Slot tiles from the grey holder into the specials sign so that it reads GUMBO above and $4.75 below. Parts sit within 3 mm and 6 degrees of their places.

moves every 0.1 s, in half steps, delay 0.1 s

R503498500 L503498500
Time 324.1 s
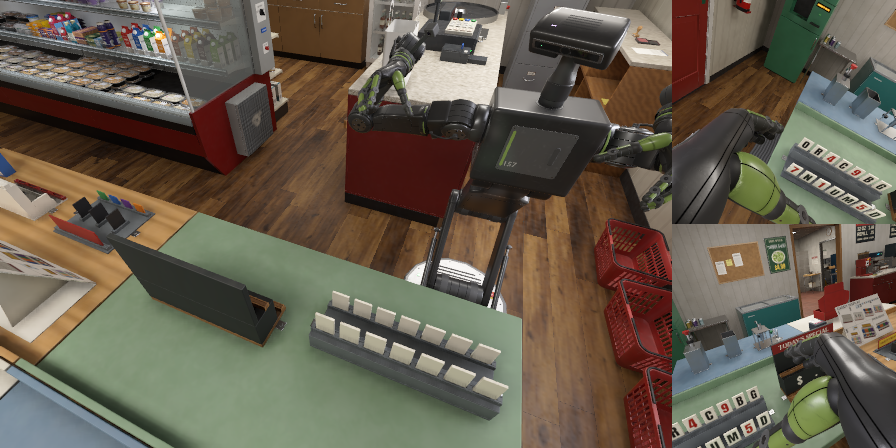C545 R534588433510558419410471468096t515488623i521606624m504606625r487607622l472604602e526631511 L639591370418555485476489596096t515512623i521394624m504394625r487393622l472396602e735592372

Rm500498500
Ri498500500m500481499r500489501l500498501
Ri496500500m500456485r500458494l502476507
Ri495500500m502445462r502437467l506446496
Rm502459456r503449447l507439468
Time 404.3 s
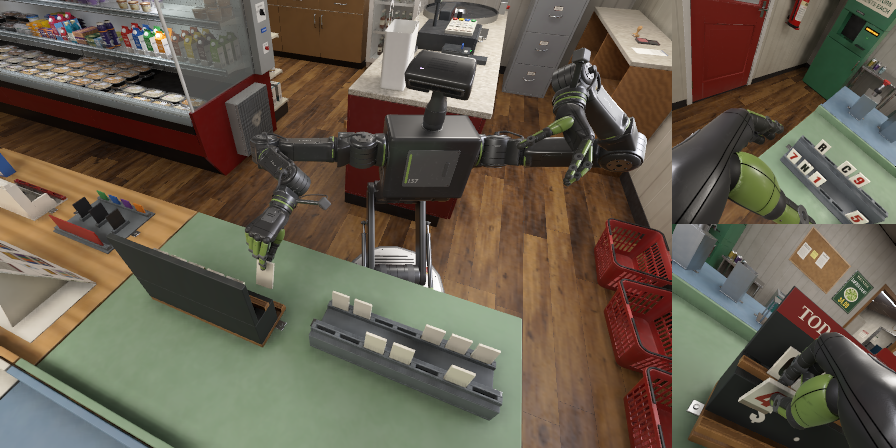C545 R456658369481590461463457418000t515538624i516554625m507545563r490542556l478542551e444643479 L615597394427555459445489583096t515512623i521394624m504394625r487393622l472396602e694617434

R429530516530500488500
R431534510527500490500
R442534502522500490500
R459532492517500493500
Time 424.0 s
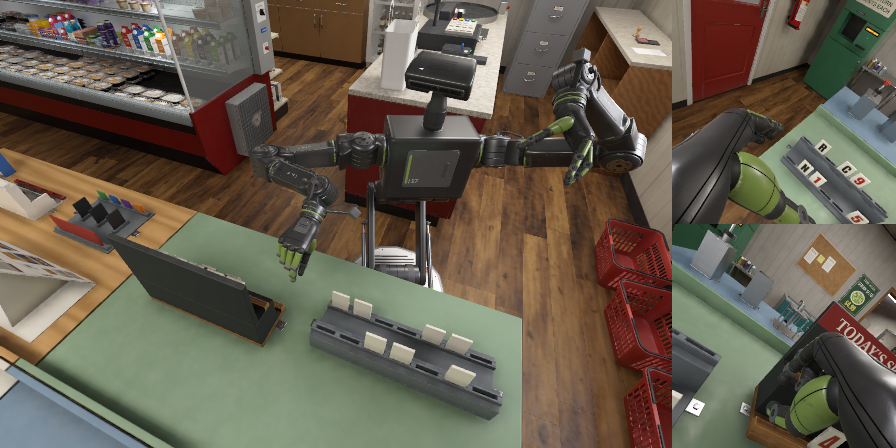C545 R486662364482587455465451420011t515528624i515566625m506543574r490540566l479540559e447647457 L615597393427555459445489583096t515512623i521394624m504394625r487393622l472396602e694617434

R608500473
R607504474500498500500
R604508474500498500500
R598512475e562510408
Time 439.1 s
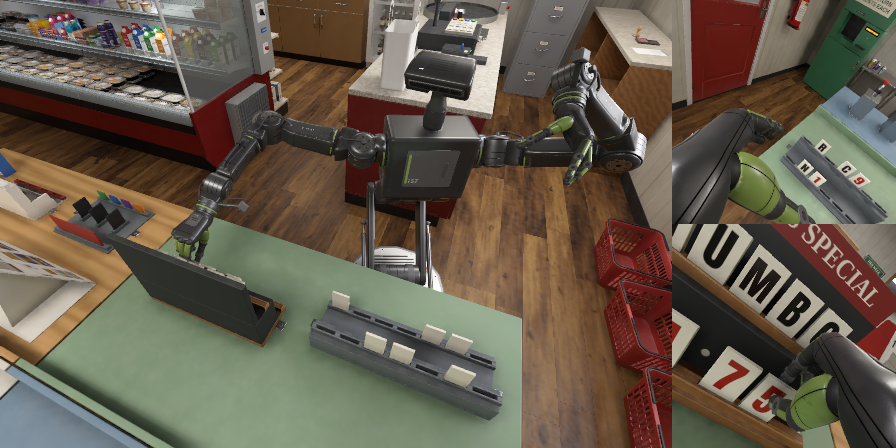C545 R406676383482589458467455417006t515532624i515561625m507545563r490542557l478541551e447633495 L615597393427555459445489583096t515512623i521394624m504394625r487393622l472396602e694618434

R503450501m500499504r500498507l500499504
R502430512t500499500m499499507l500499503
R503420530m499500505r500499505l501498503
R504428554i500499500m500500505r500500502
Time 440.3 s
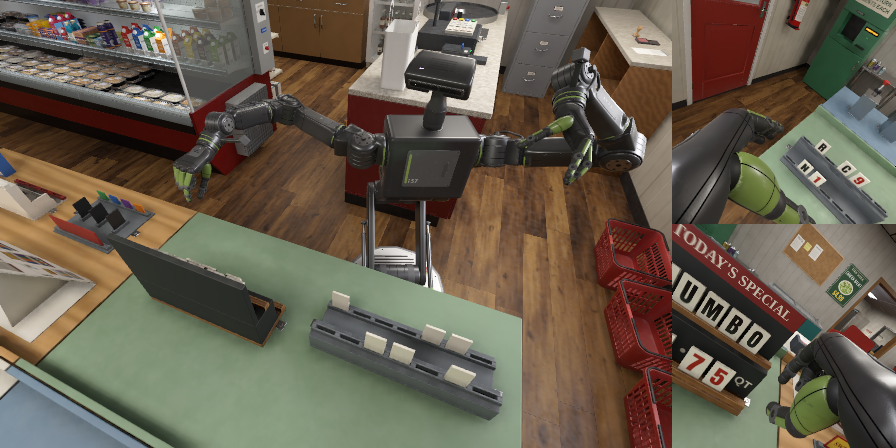C545 R405644419483589458467454417013t515527624i515566625m506543574r490540566l479539559e459631521 L615597394427555459445489583096t515512623i521394624m504394625r487393622l472396602e694618434

hold
hold
hold
hold
hold
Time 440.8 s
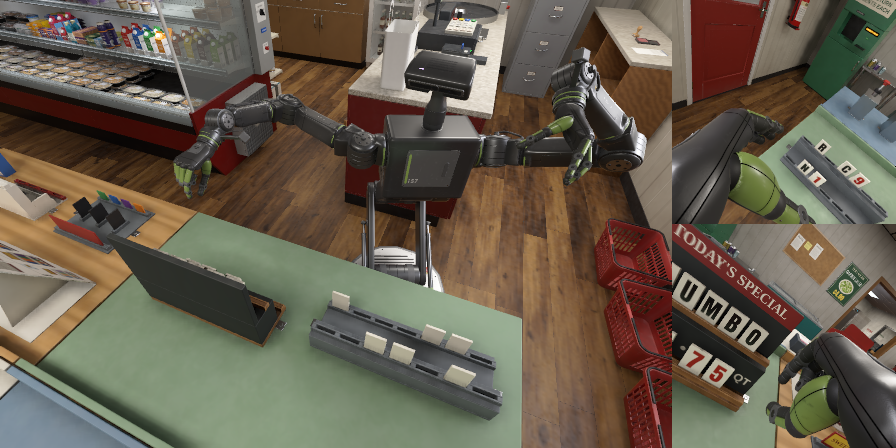C545 R405644419483589458467455417013t515527624i515566625m506543574r490540566l479539559e459631522 L615597394427555459445490583096t515512623i521394624m504394625r487393622l472396602e694617434

hold
hold
R503496496
hold
hold
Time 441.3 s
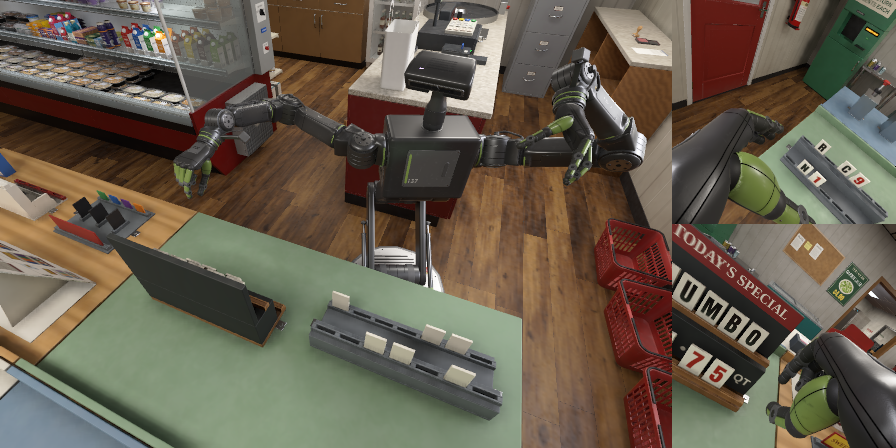C545 R405644419483589458467455417013t515527624i515566625m506543574r490540566l479539559e459631522 L615597394427555459445489583096t515512623i521394624m504394625r487393622l472396602e694617434

hold
R502498499
hold
hold
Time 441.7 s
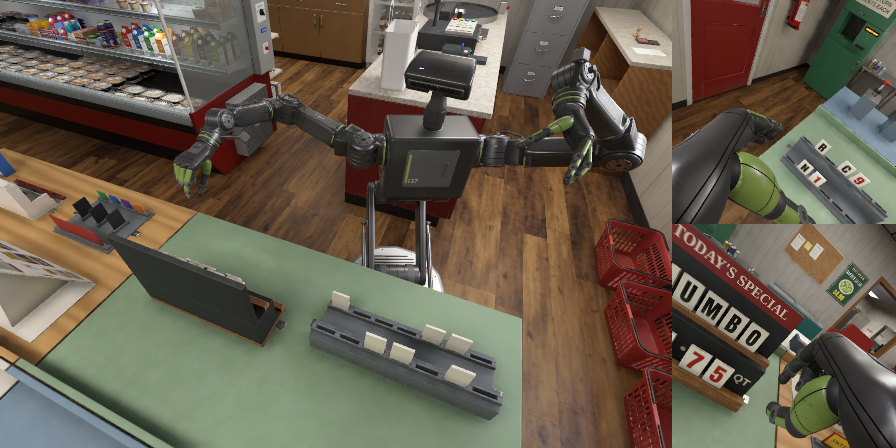C545 R405644419483589458467455417013t515527624i515566625m506543574r490540566l479539559e459631522 L615597394427555459445489583096t515512623i521394624m504394625r487393622l472396602e694618434

hold
hold
hold
hold
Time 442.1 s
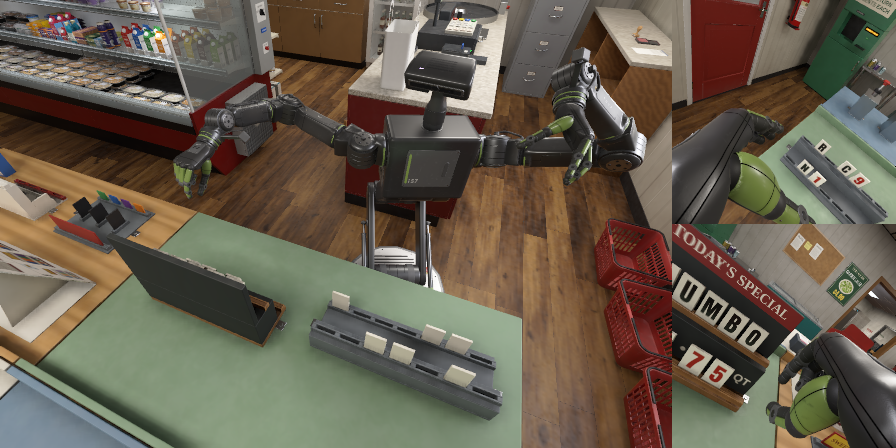C545 R405644419483589458467455417013t515527624i515566625m506543574r490540566l479539559e459631522 L615597394427555459445489583096t515512623i521394624m504394625r487393622l472396602e694618434

done
